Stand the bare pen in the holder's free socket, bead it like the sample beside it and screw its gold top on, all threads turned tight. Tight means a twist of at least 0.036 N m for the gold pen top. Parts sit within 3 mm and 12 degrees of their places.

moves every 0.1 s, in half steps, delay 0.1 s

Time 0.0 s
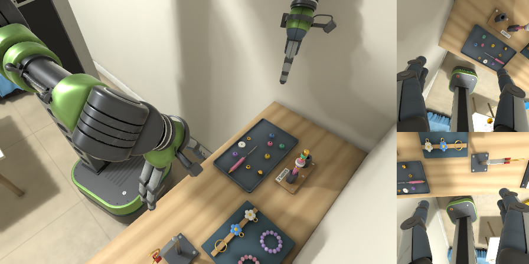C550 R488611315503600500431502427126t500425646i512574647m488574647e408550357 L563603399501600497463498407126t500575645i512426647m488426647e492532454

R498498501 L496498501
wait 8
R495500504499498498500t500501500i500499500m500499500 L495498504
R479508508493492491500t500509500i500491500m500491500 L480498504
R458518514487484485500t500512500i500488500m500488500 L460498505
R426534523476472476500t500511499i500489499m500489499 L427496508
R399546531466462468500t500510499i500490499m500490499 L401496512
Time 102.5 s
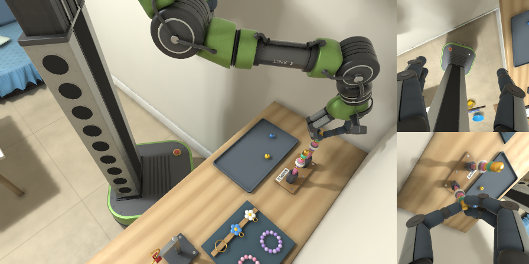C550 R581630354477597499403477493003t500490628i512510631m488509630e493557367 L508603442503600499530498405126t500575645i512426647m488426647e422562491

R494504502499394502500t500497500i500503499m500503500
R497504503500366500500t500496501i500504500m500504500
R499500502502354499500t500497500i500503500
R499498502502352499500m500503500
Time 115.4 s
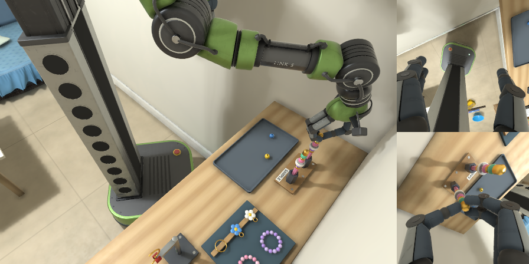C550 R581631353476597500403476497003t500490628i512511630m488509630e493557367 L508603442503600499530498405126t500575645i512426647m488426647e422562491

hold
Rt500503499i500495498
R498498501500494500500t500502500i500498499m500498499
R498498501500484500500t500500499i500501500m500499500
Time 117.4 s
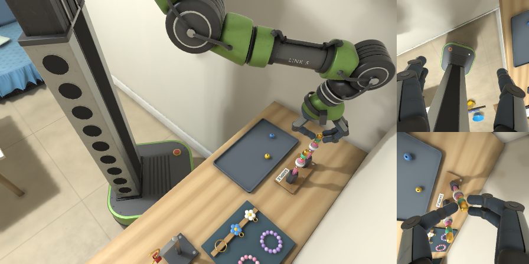C550 R580631353525597499597475494014t500484629i512515630m488515631e500553366 L508603442503600499530498405126t500575645i512426647m488426647e422562492

R498498501500352500500
R498498501498352501500
R498498499498352501500
R498498499498352501500
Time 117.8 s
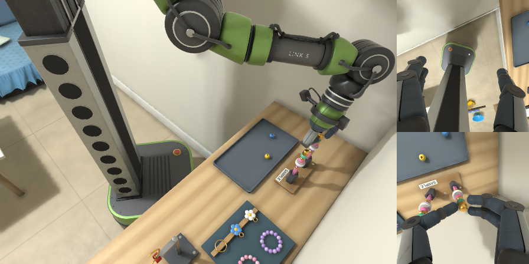C550 R581631353517597518566475571014t500484629i512515630m488515631e499554368 L508603442503600499530498405126t500575645i512426647m488426647e422562491

R498500499498352501500
R500498500498352501500
R500498500498354499500
R500498500498354499500
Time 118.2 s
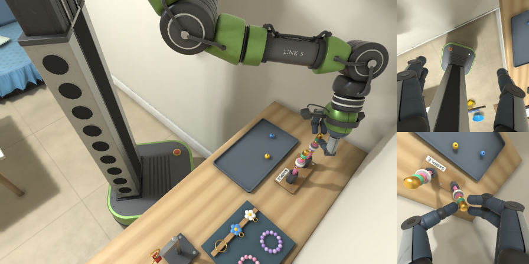C550 R581631354496597525486475596014t500484629i512515630m488515631e496556368 L508603442503600499530498405126t500575645i512426647m488426647e422562492

R498500501498380499500
R499498498498426499500
hold
hold
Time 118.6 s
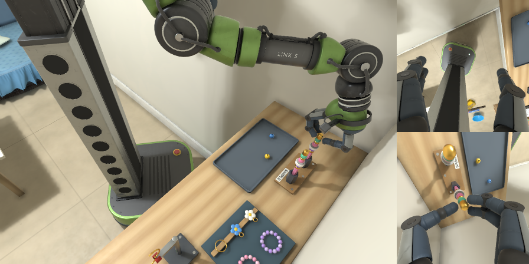C550 R581631353485597518439476576014t500484629i512515630m488515631e494557368 L508603442503600499530498405126t500575645i512426647m488426647e422562491

hold
hold
R496498501502510499500t500504500i500496500m500496500
R496498501502526499500t500505500i500495500m500495500
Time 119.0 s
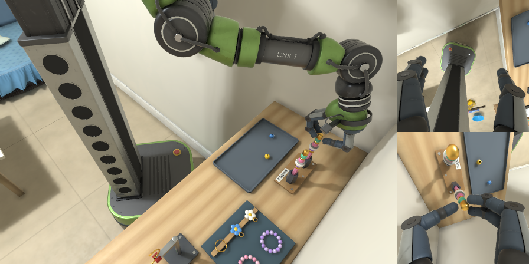C550 R581631353485597519439476576013t500485629i512515630m488514631e494557368 L508603442503600499530498405126t500575645i512426647m488426647e422562491

R496498501502566499500t500505500i500495500m500495500
R496498501500606500500t500505500i500495500m500495500
R496498499501632502500t500499500i500501500m500495500
R496498499499642502500t500501499i500499499m500499499
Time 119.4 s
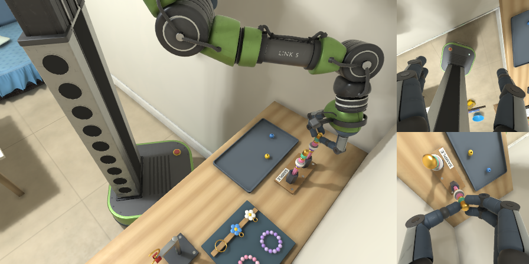C550 R580631354497597525486475596005t500488630i512511631m488509631e495556368 L508603442503600499530498405126t500575645i512426647m488426647e422562491

R496498499498646501500t500503498i500497498m500499499
R496500501498648501500t500506497i500495498m500498498
R496498501500648500500t500506497i500495498m500497498
R496498501500648500500
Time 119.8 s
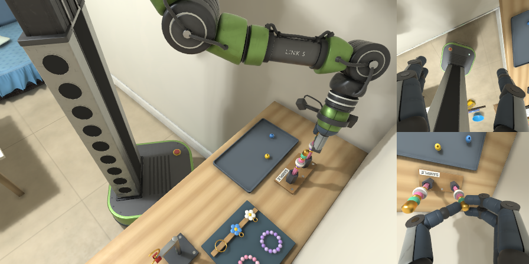C550 R580631354517597518565475572003t500489629i512511631m488509630e499555368 L508603442503600499530498405126t500575645i512426647m488426647e422562491

R496498501501646502500
R496498501501646502500m500497498
R497498503501646502500
R497498503501648502500
